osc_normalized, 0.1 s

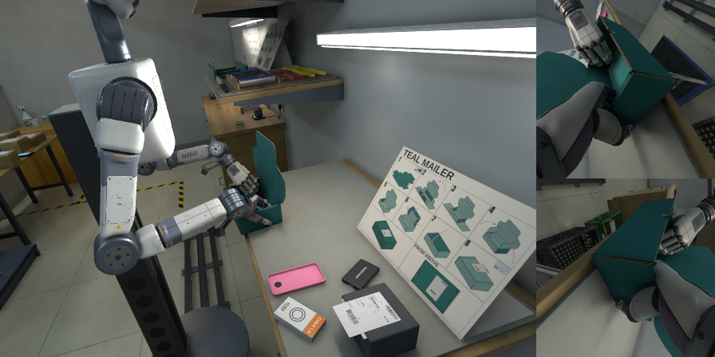R 379 -104 935, 70 0 -72, -10 99 -10, 3, tips 16 33 123, 22 52 124, 8 51 126, -13 50 121, -27 51 108. L 362 115 940, 47 5 -88, -8 100 1, 21, tips 15 -31 123, 20 -69 125, 4 -66 126, -12 -63 122, -28 -65 109. Base. Camera 223 -959 1540, 18 87 -45, 96 -26 -11

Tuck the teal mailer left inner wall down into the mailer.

[0.000, 0.000, 0.000, 0.000, 0.000, 0.000, 1.00, 0.000, 0.000, 0.000, 0.000, 0.000, 0.000, 0.000, 0.000, 0.000, 0.000, 0.000, 0.000, 0.000, 0.000, 0.000, -0.003, -0.015, 0.000, 0.036, 0.035, 0.009, 0.54, 0.000, 0.000, 0.000, 0.000, 0.000, 0.000, 0.000, 0.000, 0.000, 0.000, 0.000, 0.000, 0.000, 0.000, 0.000, 0.000, 0.000, 0.000]
